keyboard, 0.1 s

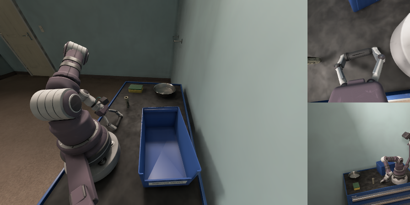R -178 386 341, 64 76 -8, -12 -1 -99, 69. Camera 399, 0 62 79, 100 0 0

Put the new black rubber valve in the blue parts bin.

> x9
